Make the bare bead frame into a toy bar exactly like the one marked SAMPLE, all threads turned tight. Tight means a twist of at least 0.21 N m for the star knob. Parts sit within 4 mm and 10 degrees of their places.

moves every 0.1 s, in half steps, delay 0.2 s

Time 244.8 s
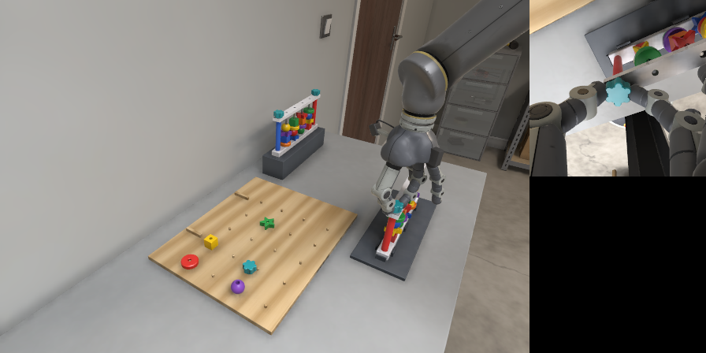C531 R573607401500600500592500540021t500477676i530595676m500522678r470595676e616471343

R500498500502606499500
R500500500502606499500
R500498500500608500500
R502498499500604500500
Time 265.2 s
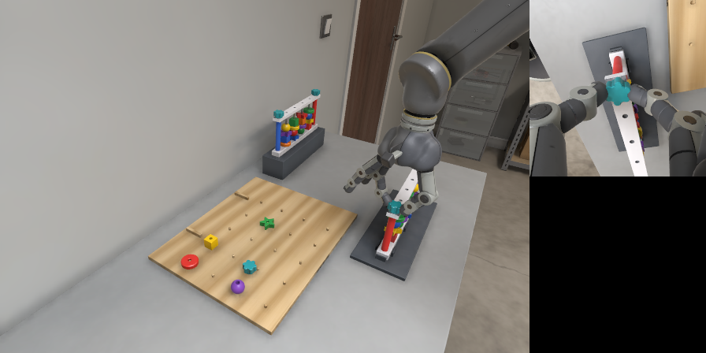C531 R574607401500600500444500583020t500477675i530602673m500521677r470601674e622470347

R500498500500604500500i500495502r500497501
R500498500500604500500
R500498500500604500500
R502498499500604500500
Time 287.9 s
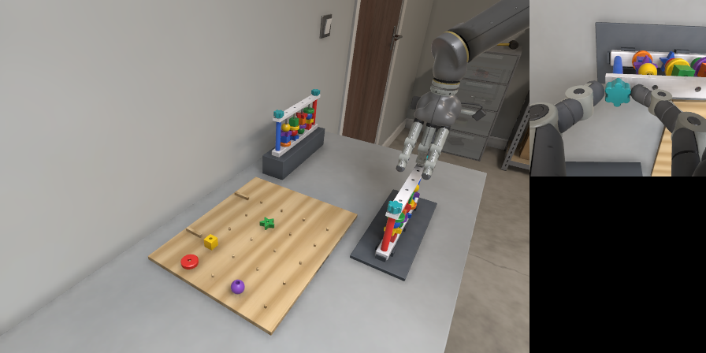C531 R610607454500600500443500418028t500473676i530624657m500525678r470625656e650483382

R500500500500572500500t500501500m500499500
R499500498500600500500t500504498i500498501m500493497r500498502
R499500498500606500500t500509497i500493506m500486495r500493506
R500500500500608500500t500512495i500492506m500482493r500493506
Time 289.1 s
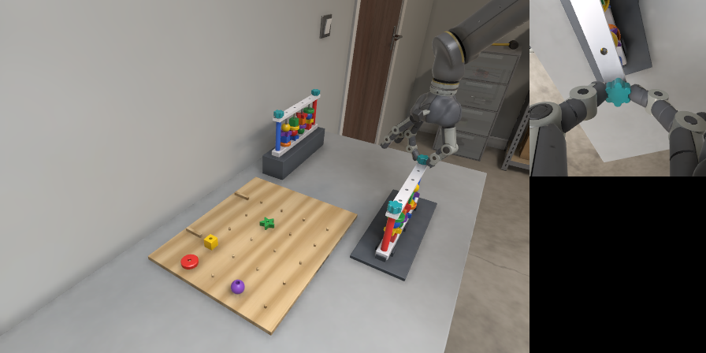C531 R610607454500600500452500588021t500477676i530605671m500522678r470607670e635481377

R502498499500606500500
R500498500502606499500
R500498500500608500500i500499501r500496501
R500498500500608500500
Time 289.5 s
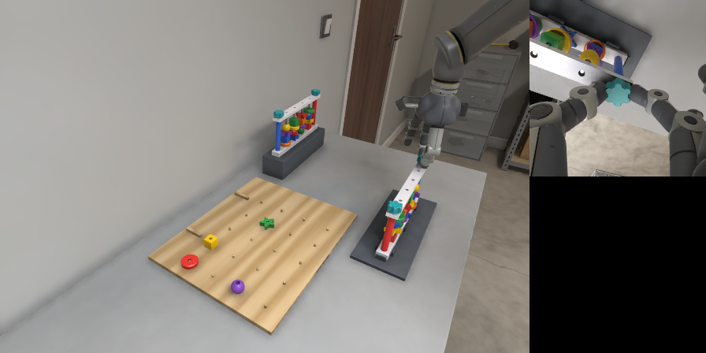C531 R610607454500600500523500597021t500477676i530596675m500522678r470598675e629481375

R500500500500608500500
R500498500500608500500
R502498499500606500500
R500498500500606500500
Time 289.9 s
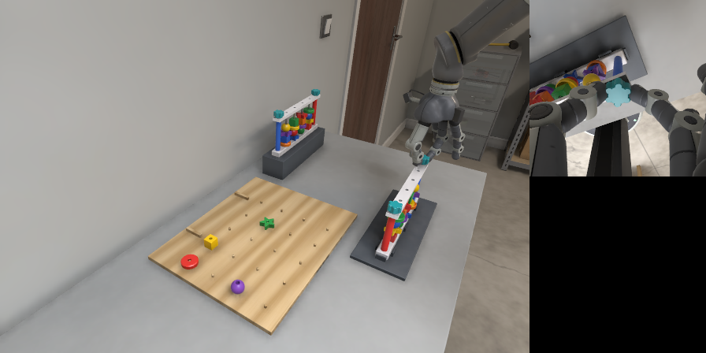C531 R610607454500600500592500538021t500477676i530595676m500522678r470594676e621483373

R500498500500608500500
R499498498500608500500e464512490
R500500497499608498500
R502500499499608498500
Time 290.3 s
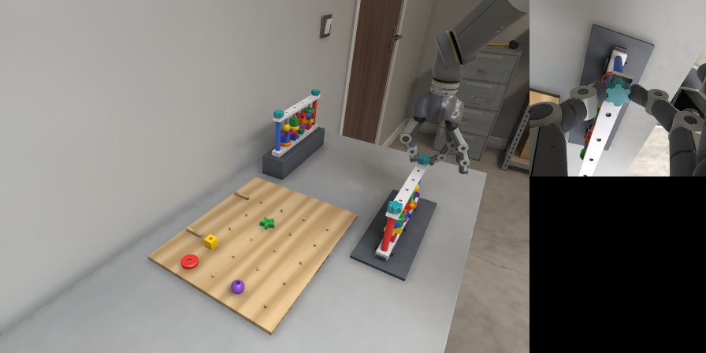C531 R610607454499600500590500457021t500477676i530595676m500522678r470594676e613485371

R499500498502606499500
R497498500502582499500t500506498m500491497
R499498498500540500500t500501500m500500501
Rt500499500m500501500
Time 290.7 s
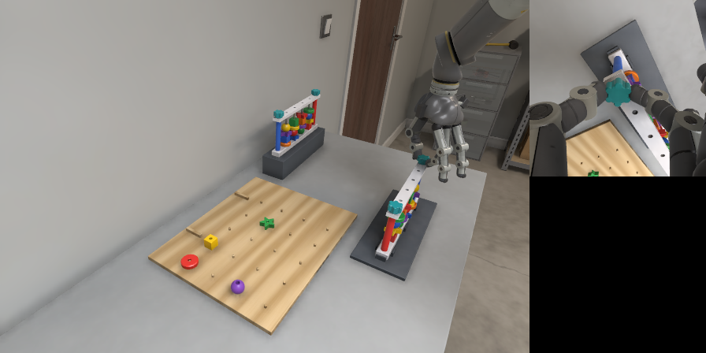C531 R610607454500600500532500405021t500477676i530595676m500521678r470594676e604489368

Rt500498500m500503500
Rt500497499m500504499
Rt500494499i500508496m500506499r500509496
Rt500494499i500517491m500504500r500519490
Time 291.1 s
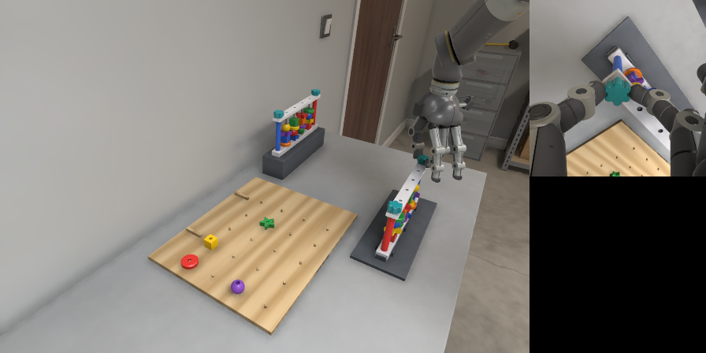C531 R610607454500600500522500402027t500474676i530595676m500524678r470594676e602490368

Rt500496500i500517490r500518490
Ri500516489r500515490
R501500502i500513490r500512491
R501500502500476500500i500511492r500510493
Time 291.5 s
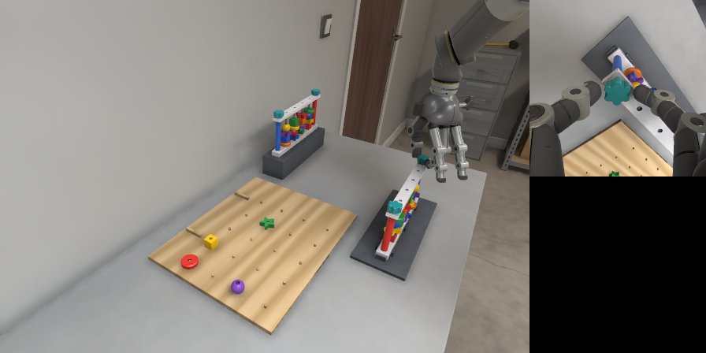C531 R610607454500600500522500402036t500469676i530611668m500529678r470612667e602490368

R500500500500432500500r500507495
R500498500500404500500e546476510
R500498500500396500500i500501499r500501499
R500500500500396500500
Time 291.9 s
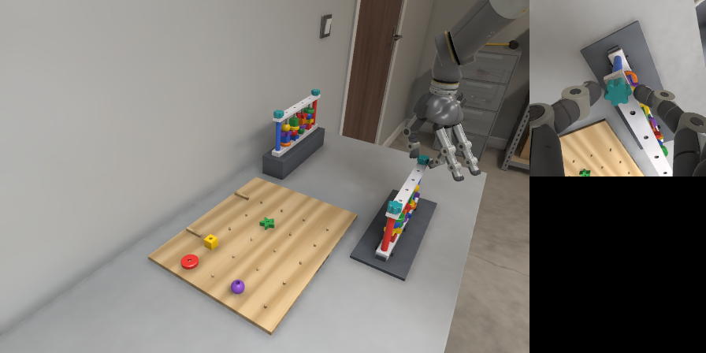C531 R610607454500600500554500416037t500469676i530623658m500529678r470624658e605489369

R500500500500398500500
R500498500500398500500r500502498
R502500499500396500500r500503497
R500500500500396500500
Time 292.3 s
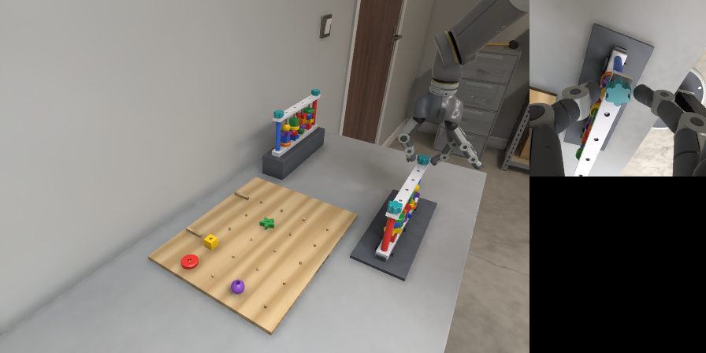C531 R610607454500600500598500480037t500469676i530623659m500529678r470622659e614485371

R500500500498396501500
R500498500498396501500
R500498500500398500500
R500500500500398500500
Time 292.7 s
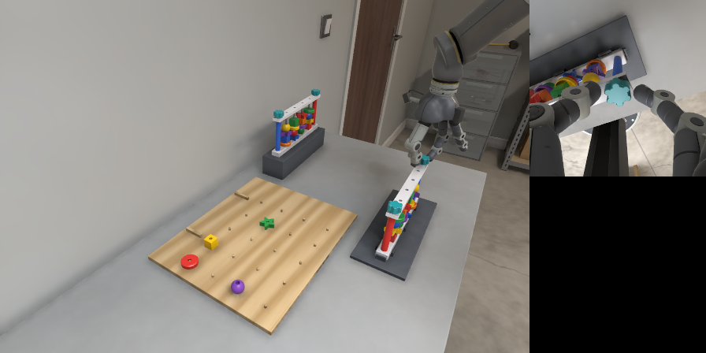C531 R610607454500600500582500558037t500469676i530623659m500529678r470622659e622483373

R500500500500398500500
R500500500500396500500
R502500499500396500500
R500500500500396500500
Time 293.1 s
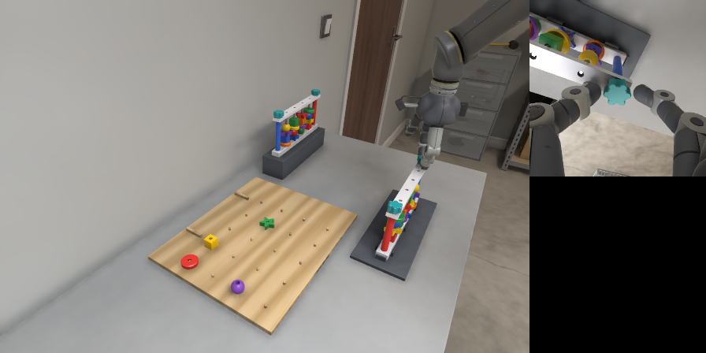C531 R610607455500600500515500599037t500469676i530623659m500529678r470622659e628481375

R500500500498396501500
R500500500498398501500e535500513
R500500500500398500500
R500500500500396500500
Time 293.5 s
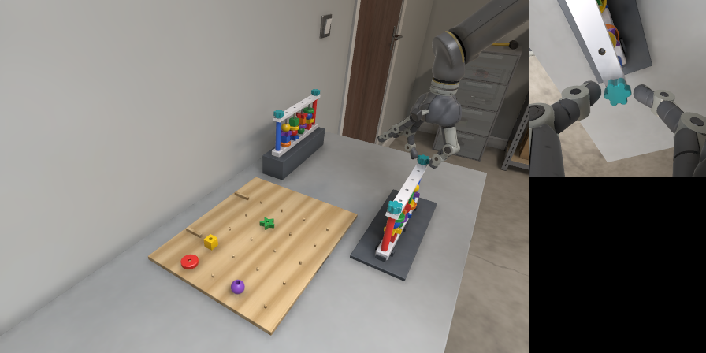C531 R610607454500600500439500579037t500469676i530623659m500529678r470622659e635481377

R499500498500396500500
R500500500500398500500
R502500499500398500500
R500500500500396500500
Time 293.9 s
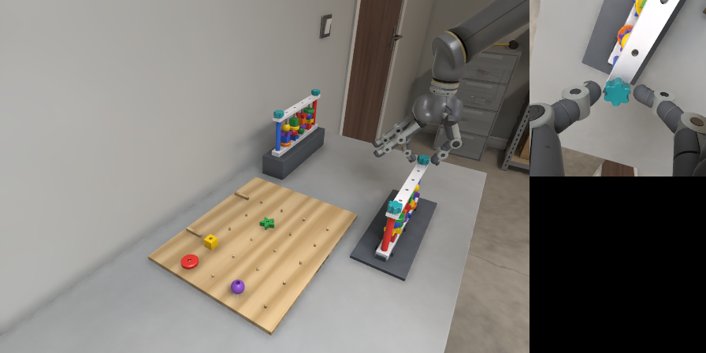C531 R610607454500600500401500510037t500469676i530623659m500529678r470622659e642481380

R500500500500396500500
R500500500500422500500t500505500m500495500r500503497
R500500500500464500500
Rm500495500
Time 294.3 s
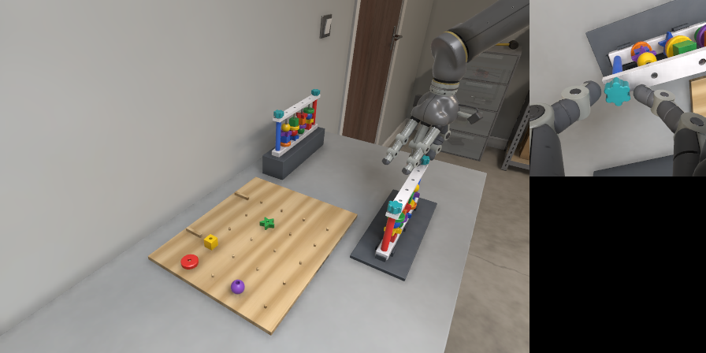C531 R610607454500600500418500443037t500469676i530623659m500529678r470622659e648482382

Rt500504500m500495500r500503497
R500500500500528500500t500504500m500495500
R500500500500572500500t500504500m500499500
R500498500500600500500t500502499i500501499m500496498r500503497
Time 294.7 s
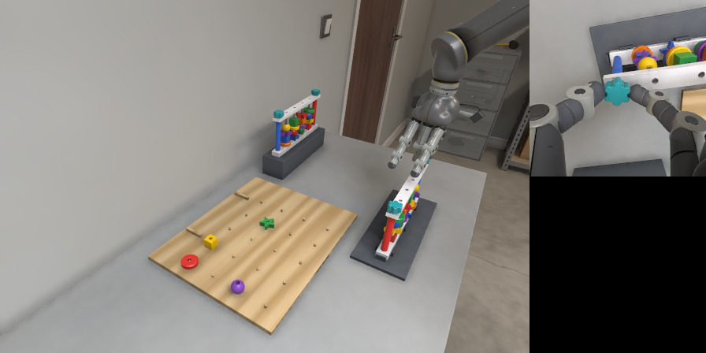C531 R610607454500600500426500433025t500474676i530623659m500523678r470621660e649482382

R500500500500606500500t500506498i500498501m500489496r500500499
R500500500500608500500t500510496i500494505m500482493r500496503
R500498500500608500500i500492506r500494505
R500498500500608500500t500511497i500494505m500483494r500495504e478498492
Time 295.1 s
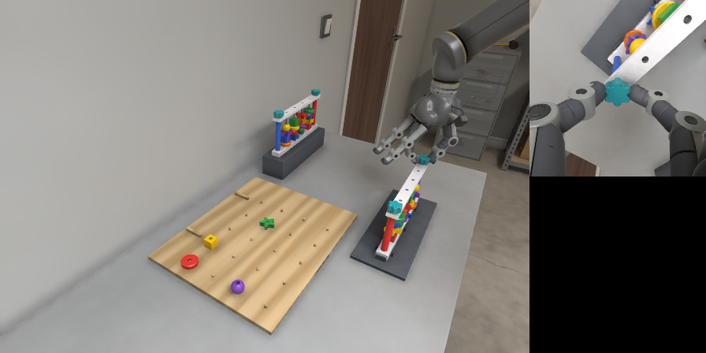C531 R610607454500600500400500501023t500475676i530619662m500521678r470618663e643482380

R500498500500608500500i500496503r500496503
R500498500500608500500i500498501r500496502
R500498500500608500500r500497502
R500498500500606500500t500510496i500498501r500498501
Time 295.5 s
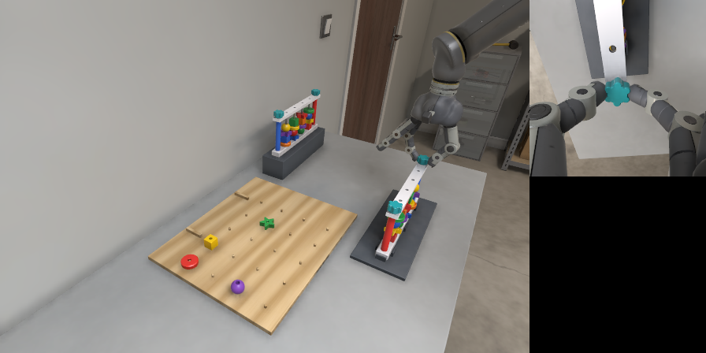C531 R610607454500600500434500575021t500476676i530610669m500521677r470611668e638481378

R500498500500606500500i500495503r500495503
R500498500500608500500
R499498498500608500500i500495503r500496502
R500498497500608500500r500497502
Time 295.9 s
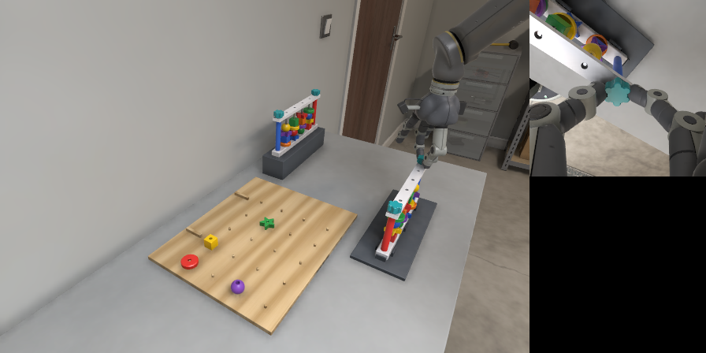C531 R610607455500600500501500600021t500476676i530607670m500521678r470607671e631481376

R502498499500608500500i500497501r500497502
R500500500500606500500
R500500500499606498500i500498501r500499500
R499498498500608500500i500496502r500501499e470508490
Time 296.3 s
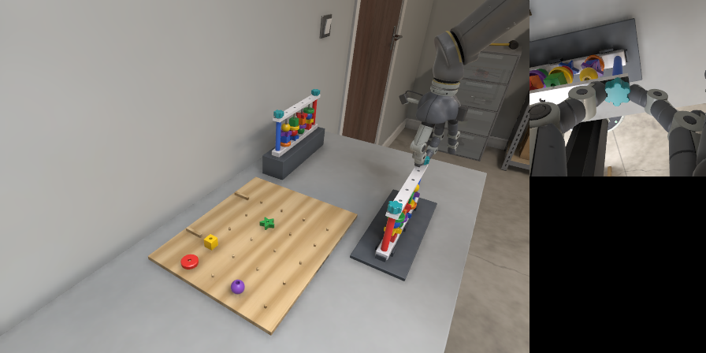C531 R610607454500600500582500558021t500476675i530601674m500521678r470602674e624482374

R499498498502608499500r500500499
R500498500500608500500r500498501
R498498501500608500500i500498501r500496502
R500498500500606500500
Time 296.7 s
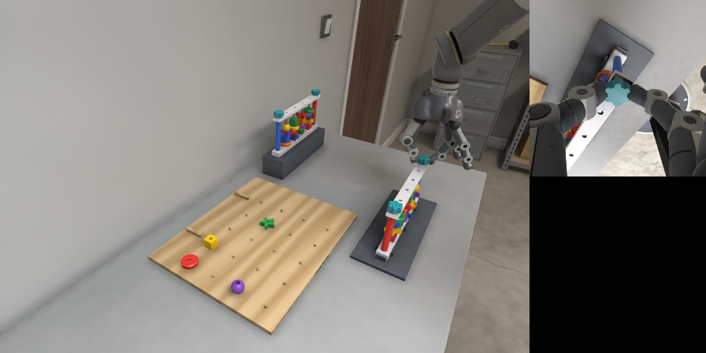C531 R610607454500600500598500478021t500476675i530598675m500521678r470601674e616484372

R502498499500606500500
R502498499500608500500
R500498500500608500500i500499500r500498501e460520491
R500498500500582500500t500505498m500491497r500499500
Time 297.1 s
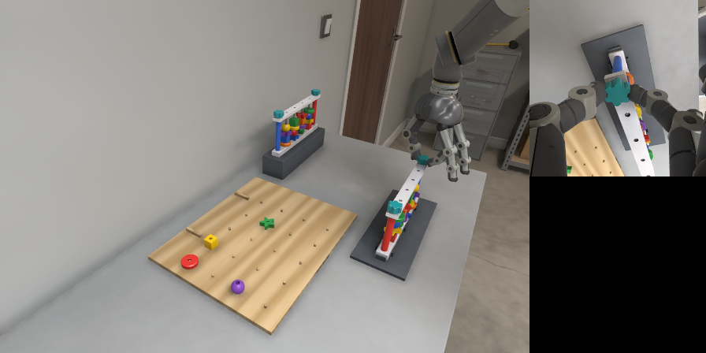C531 R610607454500600500559500419021t500476675i530597676m500521678r470598675e607488369

R500498500500538500500t500499500i500501500m500499500r500501500
Rt500499500i500501500m500501500
Rt500498500m500503500r500501500
Rt500497500m500503500
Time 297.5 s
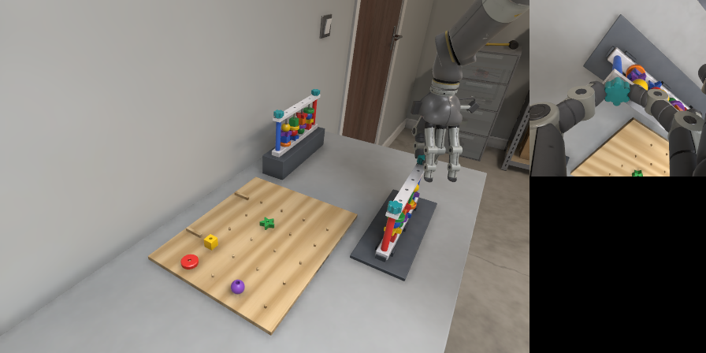C531 R610607454499600500503500400024t500474676i530597676m500522678r470598675e600491368

Rt500495500i500508496m500506500r500507496
Ri500516491r500516490
Ri500516490r500518488
Ri500512491r500516488
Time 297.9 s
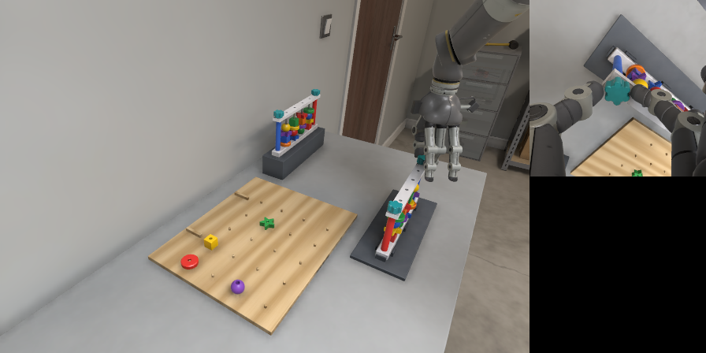C531 R610607454500600500504500400032t500471676i530601674m500527678r470602673e600491368

Ri500510492r500511491
R500500500500476500500i500511491r500507494
R500500500500434500500r500504496
R501500502500406500500
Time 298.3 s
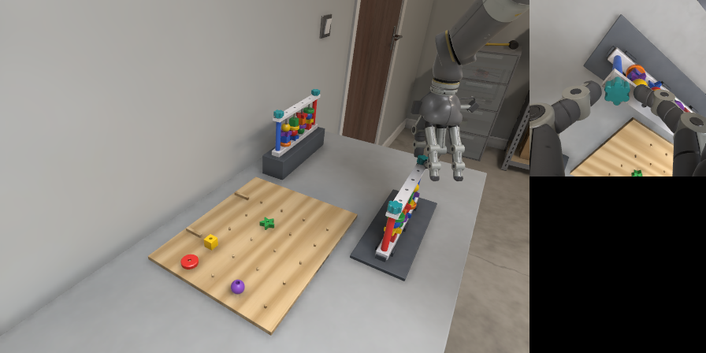C531 R610607454500600500506500400036t500469676i530618662m500529678r470621660e601491368

R501500502500396500500i500502498r500502499
R500500500500396500500
R499500498500396500500
R500498500500396500500
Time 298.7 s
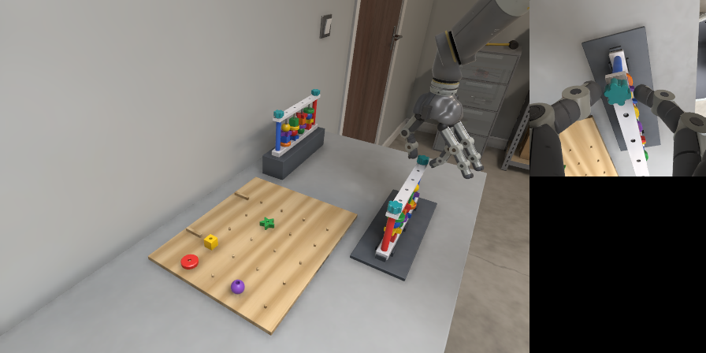C531 R610607455500600500570500429037t500469676i530624657m500529678r470625656e608488370

R500498500500396500500
R500500500500398500500
R502500499500398500500
R500500500500396500500e543490510
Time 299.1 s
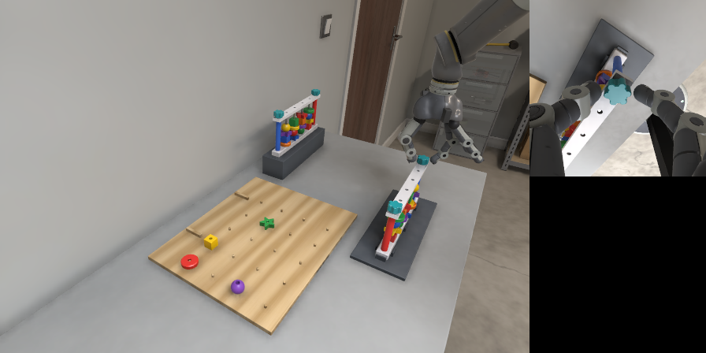C531 R610607455500600500600500502037t500469676i530624657m500529678r470625657e616484372

R500500500500396500500
R500498500498398501500
R499500498498398501500
R500500500500396500500
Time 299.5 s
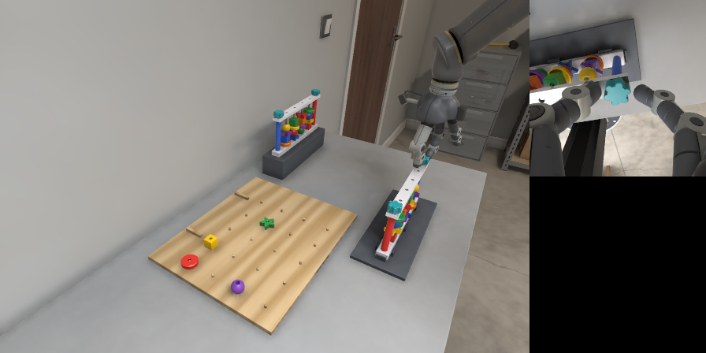C531 R610607455501600500568499574036t500469676i530624657m500529678r470625657e624482374

R503500500500396500500
R502500499500396500500
R500500500500398500500
R500498500500398500500
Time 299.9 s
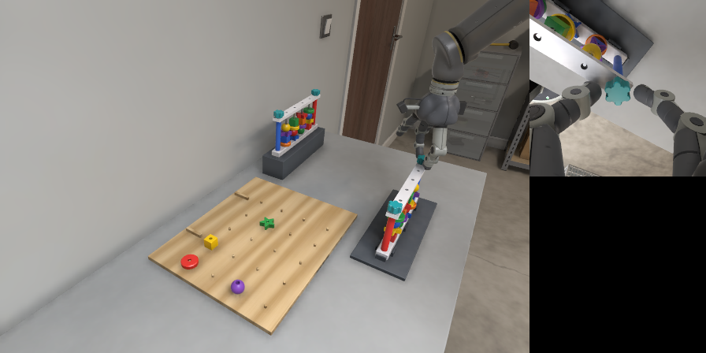C531 R610607454500600500504500600036t500469676i530624657m500529678r470625657e631481376

R500498500498396501500
R500500500500396500500
R500500500500398500500
R500500500500396500500
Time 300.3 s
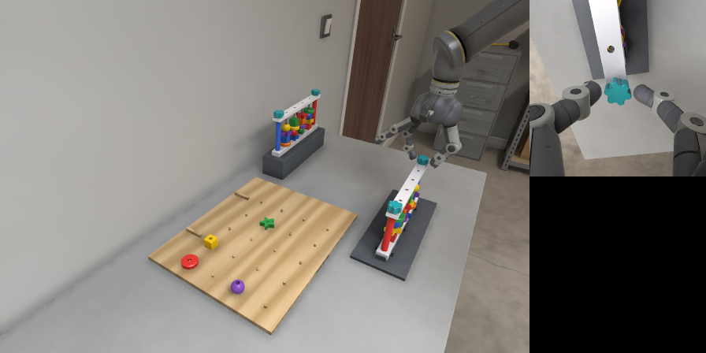C531 R610607454500600500423500564036t500469676i530624657m500529678r470625657e637481378

R500500500500396500500
R500500500500396500500
R500500500500396500500
R500500500500422500500t500505500m500495500
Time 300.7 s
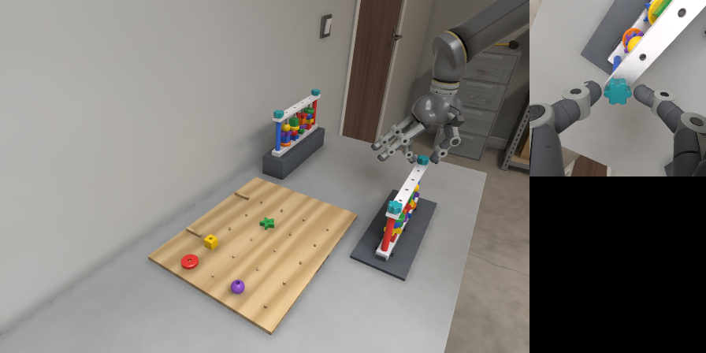C531 R610607454500600500401500489036t500469676i530624657m500529678r470625657e643481380

R500500500500466500500
Rm500495500
Rt500504500m500495500
R502500499500526500500t500504500m500495500
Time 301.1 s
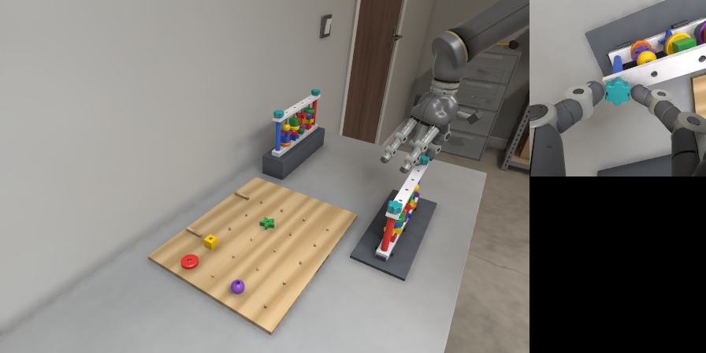C531 R610607454500600500416500446029t500473676i530624657m500525678r470625657e647482381

R500500500500570500500t500504500m500495500
R500500500500600500500t500503499i500499501m500493498r500499501
R500500500500608500500t500507498i500495504m500487495r500496504e478498494
R500500500500608500500t500511496i500493506m500482492r500492507
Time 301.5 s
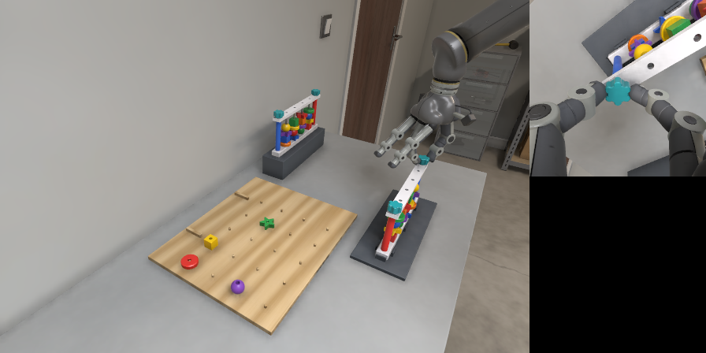C531 R610607454500600500402500479024t500475676i530624657m500522679r470625657e645482381

R500500500500608500500i500492506m500483493r500491507
R500500500500608500500t500512496i500492506m500482493r500492507
R500498500500608500500i500492506r500492506
R502498499500606500500i500492505r500492505
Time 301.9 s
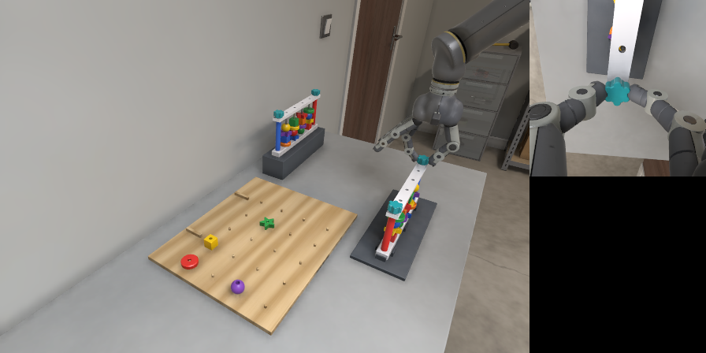C531 R610607454500600500419500559021t500476676i530617663m500521678r470616664e639481379

R500500500500606500500i500492505r500492505
R500498500500608500500i500492505r500494504
R500498500500608500500i500492504r500493504
R500500500500606500500i500492504r500495503
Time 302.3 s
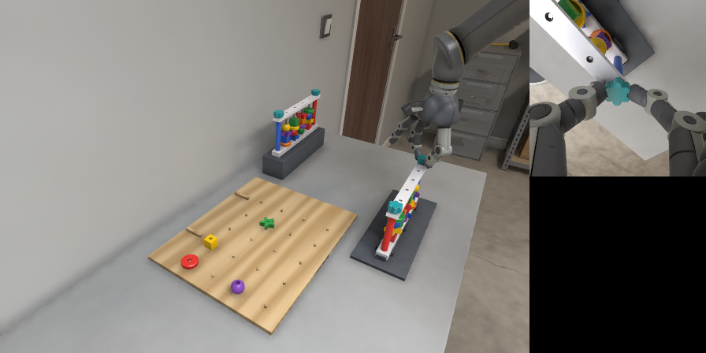C531 R610607455500600500489500599021t500476676i530607669m500521678r470606671e633481377

R500498500500606500500i500493504
R500498500500608500500i500495503r500498501
R499500498502608499500
R499498498502608499500
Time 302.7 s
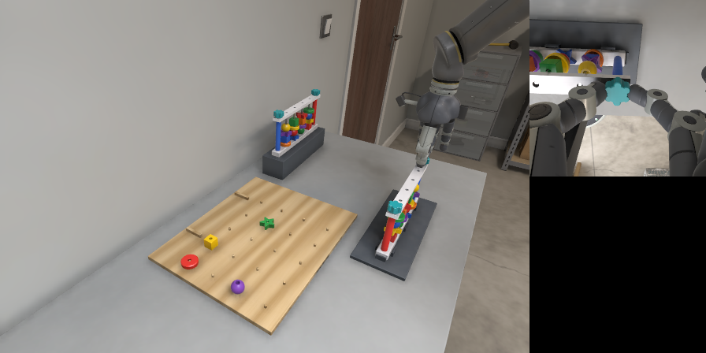C531 R610607455500600500566500575021t500476676i530598675m500521678r470601674e626482375

R500498500500608500500e471506492
R500500500500606500500
R500500500500606500500i500498501r500499500
R500498500500608500500
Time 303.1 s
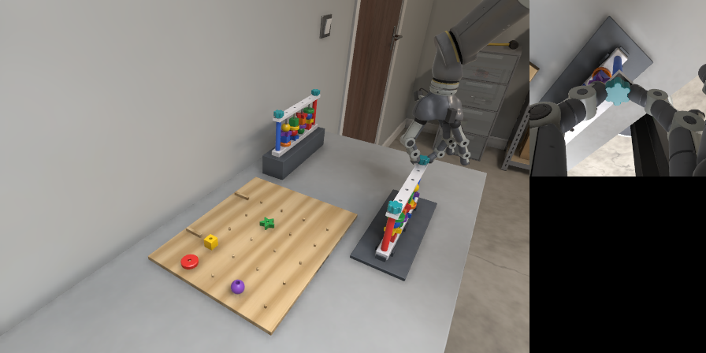C531 R610607455500600500600500501021t500476676i530596676m500521678r470600675e618483372

R500498500500608500500r500498501
R500498500500608500500r500497501
R502498499500606500500
R500498500500606500500
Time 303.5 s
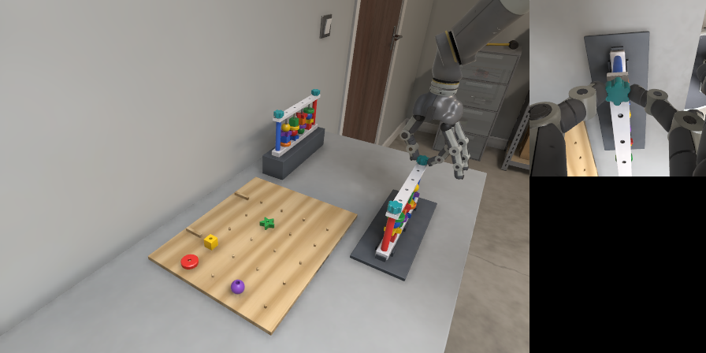C531 R610607455500600500568500426021t500476676i530595676m500521678r470598675e610486370

R500500500499608498500m500482494r500498500e459524489
R500498500499584498500t500506498m500491497r500499500
R500498500500538500500t500501500m500499500r500501500
R502500499502508499500t500498500m500501500
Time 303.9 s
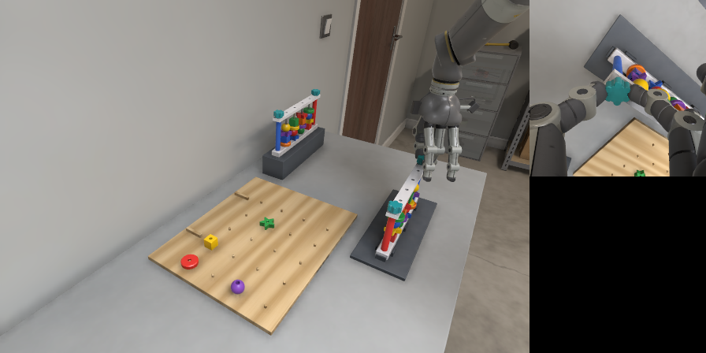C531 R610607455500600500493500400021t500476676i530594676m500521678r470594676e600492368

Rt500497500m500502500
Rt500496500m500503500
R500500500t500494500i500509496m500506500r500508496
Rt500496500i500519490r500517490
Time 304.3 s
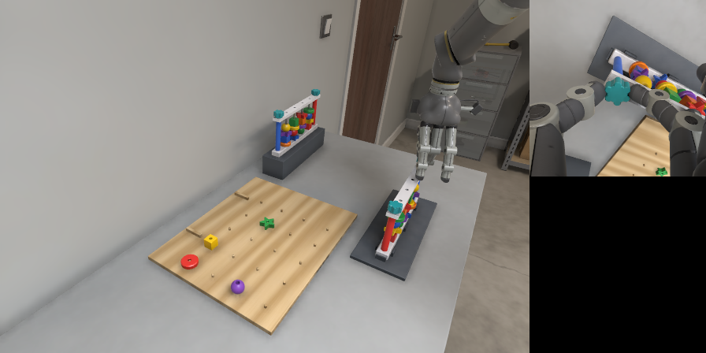C531 R610607454500600500484500401026t500473676i530594676m500523678r470596676e598493367

Ri500522486r500520488
Ri500518487r500516489
Ri500511491r500511491
Ri500507494
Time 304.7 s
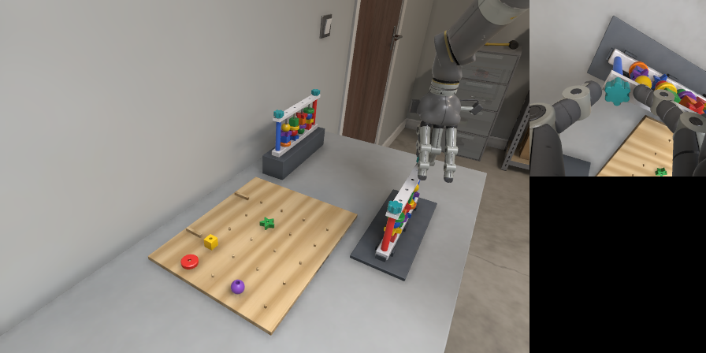C531 R610607454500600500484500401036t500469676i530611668m500528678r470612667e598493367

R500500500500476500500i500504497r500505496
R500500500500434500500i500503498
R500498500498408501500r500505496
R500498500500400500500r500504496
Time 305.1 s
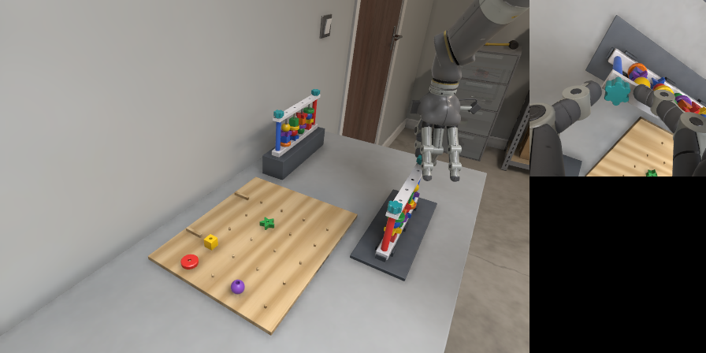C531 R610607454500600500499500400036t500469676i530624657m500529678r470619662e599492367

R500500500500398500500r500503497
R500500500500398500500r500504497
R501500502500400500500
R502500499500400500500r500503497
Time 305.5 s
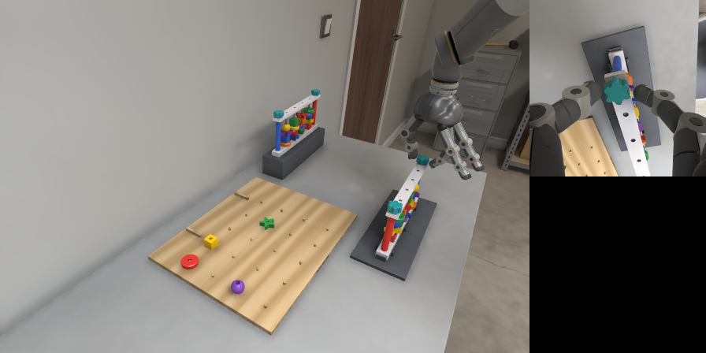C531 R610607454500600500562500422036t500469676i530624657m500529678r470621660e608487369

R500498500500400500500r500501499
R500498500498400501500
R500500500498398501500
R500500500500398500500
